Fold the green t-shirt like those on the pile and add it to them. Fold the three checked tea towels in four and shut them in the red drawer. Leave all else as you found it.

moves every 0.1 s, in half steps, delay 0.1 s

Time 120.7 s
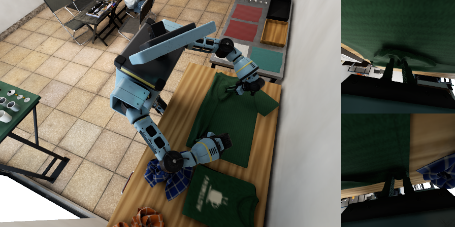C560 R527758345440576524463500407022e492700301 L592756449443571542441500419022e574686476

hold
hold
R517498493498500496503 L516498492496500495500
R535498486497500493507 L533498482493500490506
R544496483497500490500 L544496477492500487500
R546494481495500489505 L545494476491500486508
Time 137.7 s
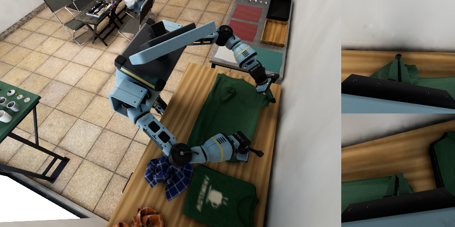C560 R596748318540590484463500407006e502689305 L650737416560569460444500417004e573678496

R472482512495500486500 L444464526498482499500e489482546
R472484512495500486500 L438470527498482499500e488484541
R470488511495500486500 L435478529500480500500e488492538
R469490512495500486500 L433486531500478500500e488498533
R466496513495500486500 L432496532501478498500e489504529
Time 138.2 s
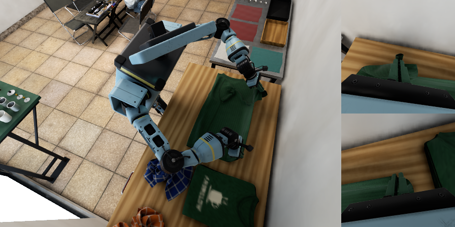C560 R588744321552583480463500407006e493689298 L633728423567568470460500408004e570674509

R469494512493500485500 L432498532500478497500e490504525
R469502512495500486500 L433510531498478499500e492510519
R469506512495500486500 L437518529500478500500e495514511
R472508512495500486500 L441524527501480498500e498516503
R473512510495500489500 L445530525501482498500e499518502
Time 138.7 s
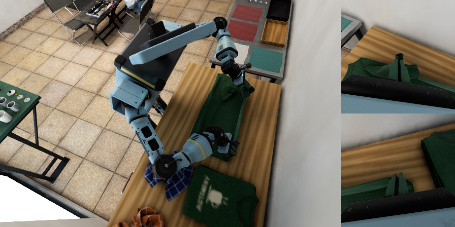C560 R580743324562574475463500407006e485691293 L615729431573566483479499402004e567676516

R476516510497500490500 L448536524501484498500
R480516508497500490500 L455538522501486498500
R483518507496500492500e487510498 L463542517500488500500
R484520506496500492500e491510499 L468544514500490500500
R489520505497500493500 L475546511501490498500
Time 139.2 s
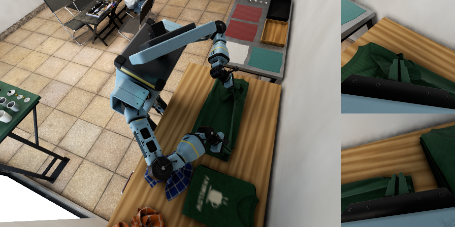C560 R574747327569567473463500407006e480695292 L602739437576565493492499400004e567682515

R489524505 L479546509501492498500
R493520503500500497500 L485542507500494500500e500518490
R494520501 L490544507
R497520500498500499500 L495540504500498500500
R497520500 L496538502
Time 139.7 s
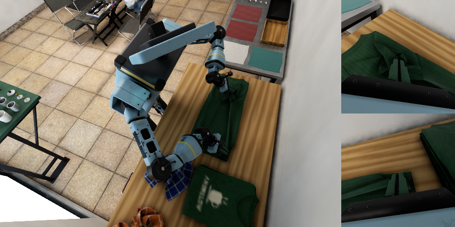C560 R572753327571565472463500407006e478699292 L598751440576564498497500400004e567689513

R500510500 L497522500
hold
hold
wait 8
R493502503 L492500504
R486504505 L485502507
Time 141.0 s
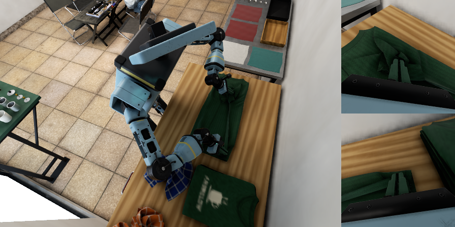C560 R571755327571565472463500407006e478700292 L597755440577564498497500400004e566692512

R484504506 L481504509
R485504504 L483504507
R490502503 L490502503
hold
hold
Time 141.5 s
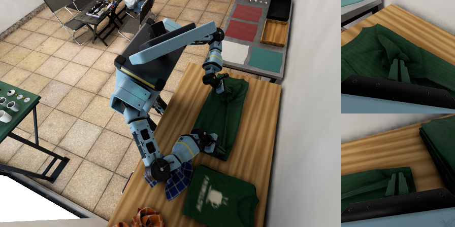C560 R568756329571564472463500407006e476701292 L593755441577564498497500400004e565693514

hold
R500500500500500500519 L499500502500500500521
hold
hold
hold
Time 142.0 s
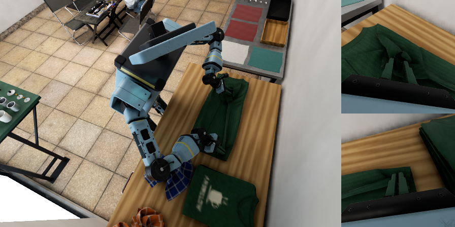C560 R568756329571564472463500407006e476701292 L593755442577564498497500400025e565693514

hold
hold
hold
hold
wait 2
R483498507502500504504 L483496507499500504504e500492507
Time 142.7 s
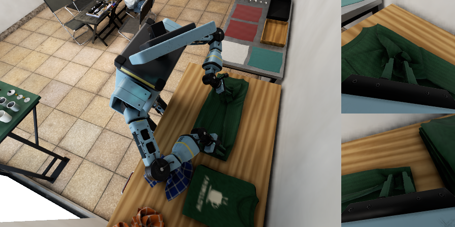C560 R568756329571564472463500407025e476701292 L593755441577564498497500400025e565693514

R465496514503500507510 L462488515501500508510e498488513
R456492517504500508500 L456482517502500511500e496488516
R453490518505500511505 L458480514499500514505e494486518
R456486517506500516500 L461480509502504518500
R461482516508500520506 L466476503502508521506
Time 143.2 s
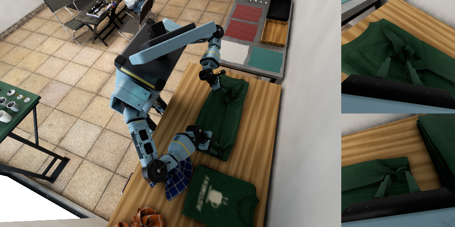C560 R558754333566571474463500407040e473700290 L583751445570572497497500400040e564690517

R462476515509500521500 L468470499502510524500
R462470515508500523506e504468491 L470468498504510525506
R462464515508500523500 L469464495504510525500
R463462513510500524507 L472462495503510527505
R463458513510500527500 L474458491503510527500
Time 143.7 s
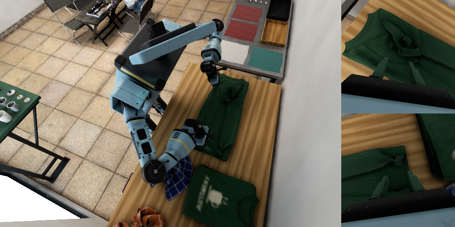C560 R547746337549585481463500407058e473693288 L575742444551586494487501401057e564683521

R465454514510500527503 L475456490503510527505
R463454513508500526500 L477452488503510527500e505462494
R462452512508500526503 L479448485504510525500e508460489
R462450512510500524500 L478444479507512525500
R462450512510502524500 L479442475507512525504
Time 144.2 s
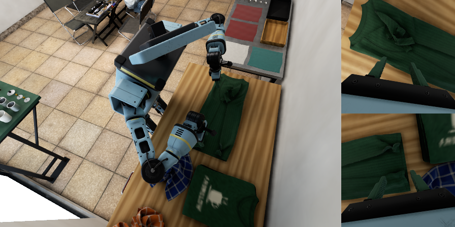C560 R536733341527596489464500407065e474684286 L568729441528596494477500403062e565673521

R464450509508502523500 L481442472506512522500
R467450508509500521504 L481442469506510522500
R469452509508500520500 L482444470506510519500
R473454507506500519500e507472500 L485448469506510516504
R475460507506500516500e504474498 L488452472504508515500
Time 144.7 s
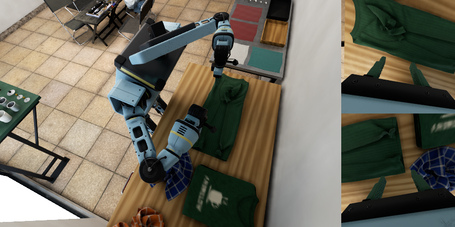C560 R527719344507600497463500407069e475678286 L563713433508600498467500406070e569665511

R479468505505500514500 L492460477503506512500e508476469
R488480503 L495476486501504508500
hold
hold
hold
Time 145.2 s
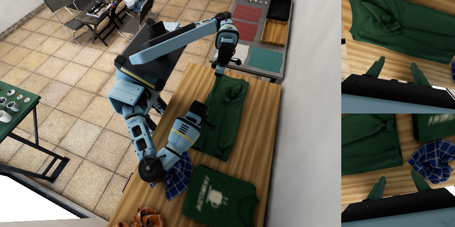C560 R523713345500600500464500407069e476673286 L562706429500600500463499407070e571661505

L520510507504498505500
L538520512506498512497
L550528516507500517500
L556532518508500520500
L559538518508500520500
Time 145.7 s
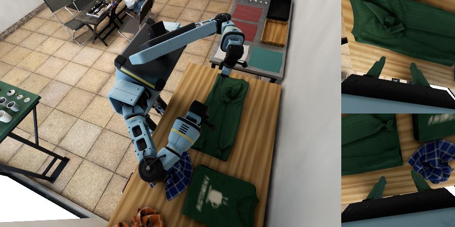C560 R523713345500600500463500407069e476673286 L570710432489599504464500407067e571664506

L560544516508500523500
L559550513510500524500
L559554511510500524497
L554556507509500521497
L549558503509500519500e510524453
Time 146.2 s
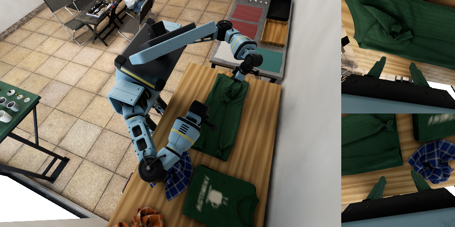C560 R523713345500600500463500407069e476673286 L587724436466593512464499407064e573672500

L543558502507502517500e507524449
L537556500506502516500e504528446
L530552499505500514500
L523544499506500509500
L513526499504500505500
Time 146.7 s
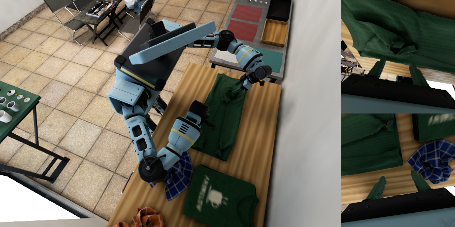C560 R523713345500600500463500407069e476673286 L597739436452586518464499407064e575680486

L504508498
hold
hold
L500512500
L500524503
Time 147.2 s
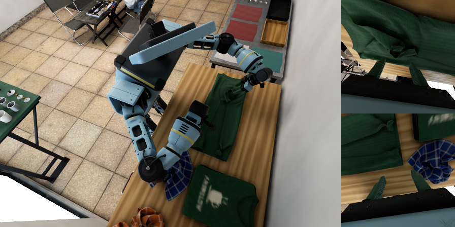C560 R523713345500600500463500407069e476673286 L598741436450585519463500407064e574682482

L499534504
L498540506500500500497
L498542506
L499540504
L499534504
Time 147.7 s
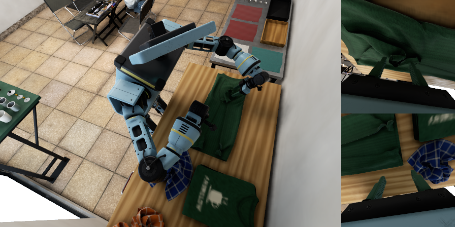C560 R523713345500600500463500407069e476673286 L598751438450585519463500407061e574686482

L499528504
L499516502
L500506500
hold
hold
L500500500500500500487
